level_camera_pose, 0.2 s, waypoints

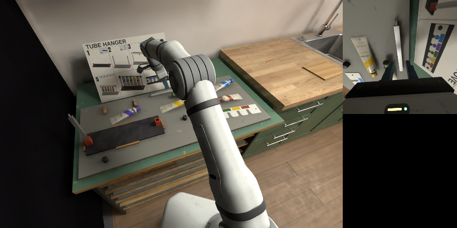R -30 542 684, 27 96 10, -33 -1 94, 32. Base. Head 14 49. Camera 624, 0 75 66, 100 0 0
R492635421527596510467499594032 B500500500 E500500

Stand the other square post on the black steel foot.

R494642422528596509467500594032
